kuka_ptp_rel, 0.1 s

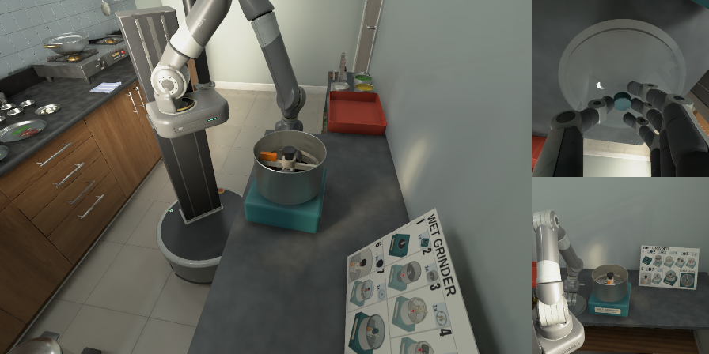R joints -65 36 -18 123 35 40 119, 288 365 49, -21 11 -97, -49 -87 1, 26, tips 0 -22 175, 30 19 177, 0 27 178, -30 17 176. Torso joints 744. Base. Camera 1068 -176 727, -66 36 -66, 50 86 -3

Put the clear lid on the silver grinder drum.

PTP_REL {A1 -1.33, A2 -2.12, A3 -1.59, A4 0.04, A5 -2.71, A6 2.23, A7 1.88}
GRIP(11.0)
SET_thumb({thumb_x 0.0, thumb_y -1.3, thumb_z 0.6})
SET_index({index_x 0.0, index_y 1.1, index_z 0.3})
SET_middle({middle_x 0.0, middle_y 1.1, middle_z 0.6})
SET_ring({ring_x 0.0, ring_y 1.1, ring_z 0.1})
